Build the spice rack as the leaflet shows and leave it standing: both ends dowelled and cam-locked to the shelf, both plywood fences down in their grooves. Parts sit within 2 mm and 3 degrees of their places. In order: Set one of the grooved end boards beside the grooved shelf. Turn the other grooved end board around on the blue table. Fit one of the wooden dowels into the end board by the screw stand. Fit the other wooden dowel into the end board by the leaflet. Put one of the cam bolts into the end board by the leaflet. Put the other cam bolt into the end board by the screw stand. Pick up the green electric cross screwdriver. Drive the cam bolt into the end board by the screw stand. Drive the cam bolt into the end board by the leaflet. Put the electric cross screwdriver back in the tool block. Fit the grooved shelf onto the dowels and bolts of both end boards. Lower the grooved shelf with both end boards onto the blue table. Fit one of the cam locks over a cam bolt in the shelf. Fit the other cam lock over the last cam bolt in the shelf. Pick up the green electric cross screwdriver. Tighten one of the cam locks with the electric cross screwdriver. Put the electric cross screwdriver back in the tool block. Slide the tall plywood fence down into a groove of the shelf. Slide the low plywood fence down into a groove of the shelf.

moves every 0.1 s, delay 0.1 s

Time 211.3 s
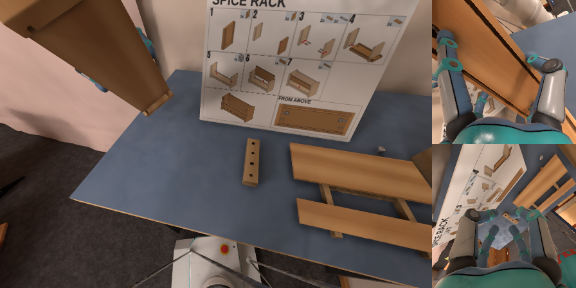C551 R567497329499600501465500406030t500478623i522500623m500522623r478500623e625453285 L461531319562549439422531445089t500552623i590500614m500450623r409500613e401478289 E495552

R558504499500502499500 L498503492519522498500
R559503499500502499500 L499503492518523497500
R558503499500503500500 L501503493518523496500
R559504498500503500500 L502504493518523496500
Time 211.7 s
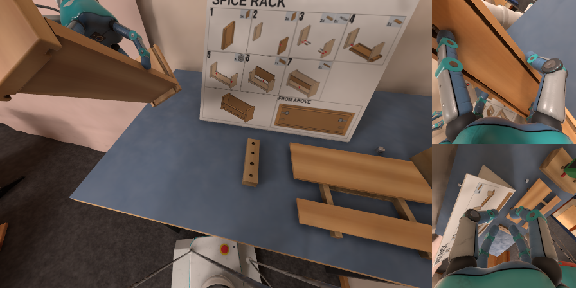C551 R592500329499600500462500408030t500478623i522500623m500522623r478500623e637452271 L459534315543565438412544485089t500552623i590500614m500450623r409500613e401474290 E495552

R558504498500502499500e511491475 L503504493517522496500
R558504499500502499500 L503504494517523495500
R558503499500503500500 L504505495516524495500
R559504498500503500500 L506505495514525495500
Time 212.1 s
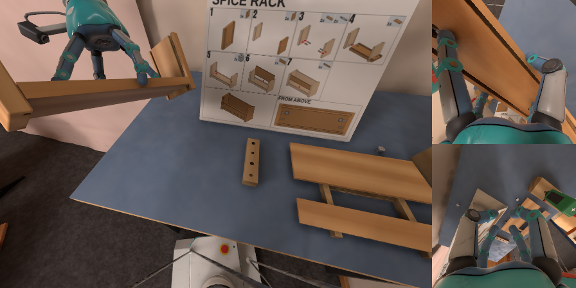C551 R618502328500600500458500409030t500478623i522500623m500522623r478500623e642449259 L460537313528578445418549528089t500552623i590500614m500450623r410500613e400472290 E495552

R557504499500502499500 L507505495513525494500
R546503499500502499500 L507506495512526494500
R532501499 L508506495512526495500
R517500499 L509506495512526495500
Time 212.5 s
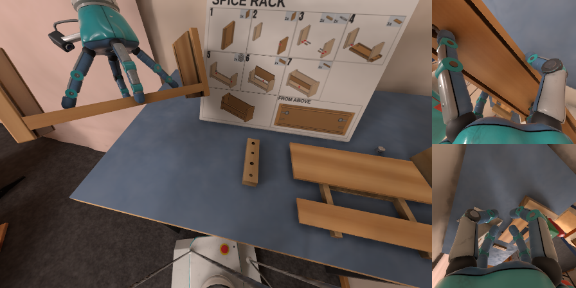C551 R642504328499600499455499411030t500478623i522500623m500522623r478500623e643449255 L462541311515587453441546566089t500552623i590500614m500450623r410500614e402471291 E495552

L509505496512525494500
L509506496512526494500
L509506496512526494500
L511506496511526495500
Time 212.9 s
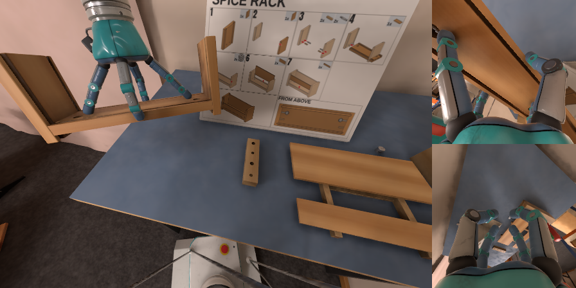C551 R646504328500600500454500411030t500478623i522500623m500522623r478500623e643450255 L466545310507593465478536591089t500552623i590500614m500450623r410500614e404472292 E495552

L512507496509527497500
L512507496508528498500
L512507496508528498500
L512507497508528497500
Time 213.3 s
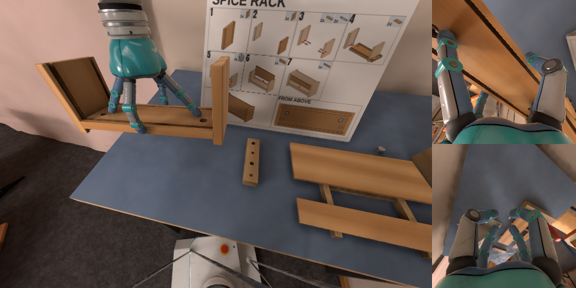C551 R646504328500600500454500411030t500478623i522500623m500522623r478500623e643450255 L471550309501597477520523595089t500552623i590500614m500450623r410500614e408473293 E495552

L513507497508528497500
L513507496508528497500
L513507496508528498500
L513507497508528498500
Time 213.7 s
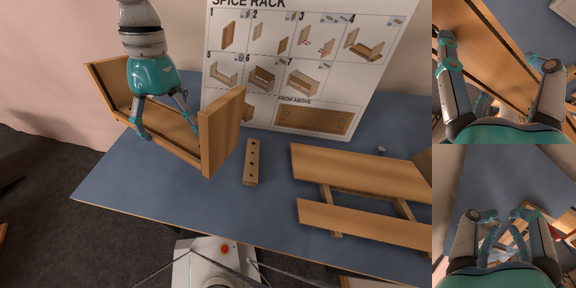C551 R646504328500600500454500411030t500478623i522500623m500522623r478500623e643450255 L476554308498599489559510580089t500552623i590500614m500450623r410500614e412474294 E495552

L512509497507527497500
L509514497506520498500e508505501
L505519497504512499500e507509500
L502518499e506512499
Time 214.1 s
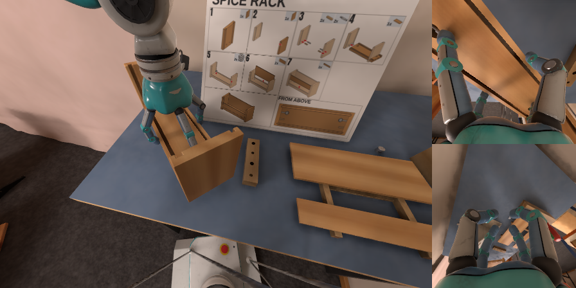C551 R646504328500600500454500411030t500478623i522500623m500522623r478500623e643450255 L481560307499600500585500552089t500552623i590500614m500450623r410500614e416476295 E495552

L500515499500501499500e503511498
L500510500
R501499498 L500506499
L500504499
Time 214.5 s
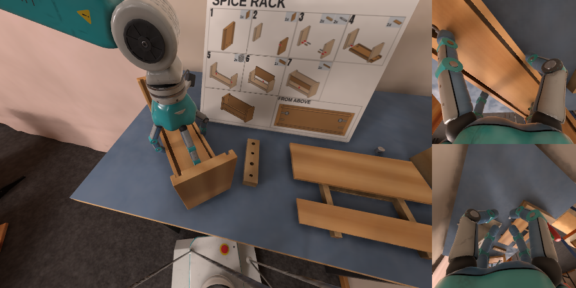C551 R646505328500600500454500411030t500478623i522500623m500522623r478500623e644450255 L482568307501600501588499548089t500552623i590500614m500450623r410500614e418481294 E495552

L500503499
hold
hold
hold
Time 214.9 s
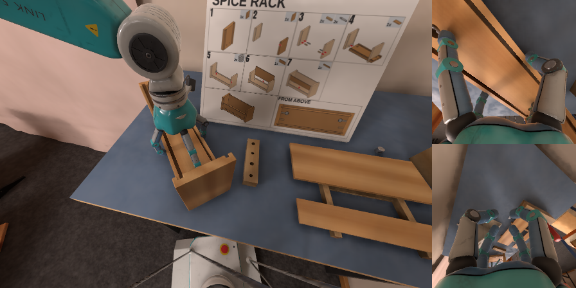C551 R647505328500600500454500411030t500478623i522500623m500522623r478500623e644450255 L482570307501600501588499548089t500552623i589500614m500450623r410500613e418482294 E495552

R491498506501490500500 L500499500501500501500
R482498513501479500500 L500500500502500501500
R479499516500476500500 Li494500504
R481499514500479500500
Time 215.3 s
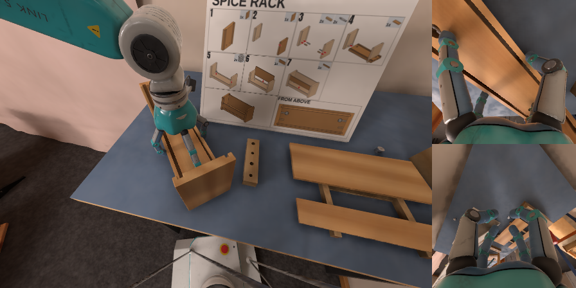C551 R643505331500600500469500405030t500478623i522500623m500522623r478500623e643451258 L482571307500600501588499548089t500552623i589500615m500450623r409500613e419483294 E495552

R488498509500486500500
R495498503500494500500 L500499500
hold
hold
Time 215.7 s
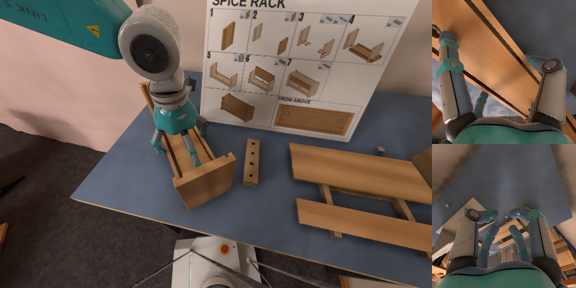C551 R637505335500600500490500400030t500478623i522500623m500522623r478500623e641453263 L482571307500600501588499548089t500552623i588500615m500450623r409500613e419483294 E495552

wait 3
L500500500t500478498i497500502m500533494r503500502
L500499500t500499500i500500501m500500501r500500501
Lt500501500m500499500
Lt500503500m500498500
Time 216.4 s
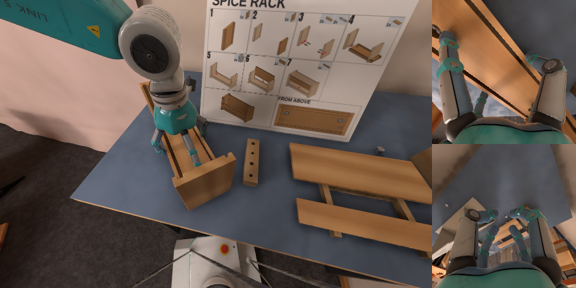C551 R637505335500600500490500400030t500478623i522500623m500522623r478500623e641453263 L482570307500600501588499548090t500553623i589500615m500449623r408500612e419483294 E495552

Lt500503500i499500500m500498500r499500500
Lt500507500i502500499m500493500r499500499
Lt500509500i509500492m500490500r499500499
Lt500506500i508500493m500492500r498500498
